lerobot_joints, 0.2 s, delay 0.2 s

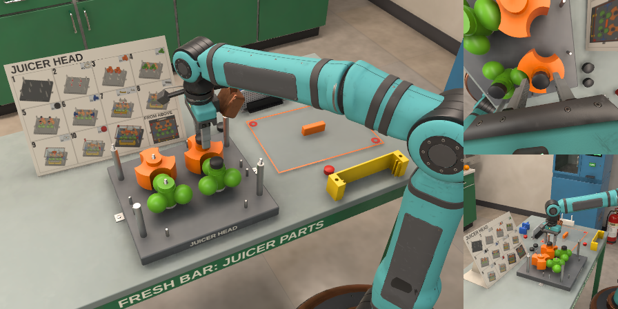R joints -25 -3 105 0 78 121, 570 236 125, 0 0 -100, 99 -10 0, 49. Base. Camera -253 559 884, 66 -32 -68, -45 -89 -1
{"j1.pos": -24.9, "j2.pos": -3.1, "j3.pos": 104.7, "j4.pos": -0.1, "j5.pos": 78.4, "j6.pos": 120.8, "grip.pos": 44, "forward.pos": 0.0, "left.pos": 0.0, "turn_left.pos": 0.0}

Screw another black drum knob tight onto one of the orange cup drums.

{"j1.pos": -25.0, "j2.pos": -3.1, "j3.pos": 104.7, "j4.pos": -0.4, "j5.pos": 78.4, "j6.pos": 65.2, "grip.pos": 44, "forward.pos": 0.1, "left.pos": 0.0, "turn_left.pos": 0.0}
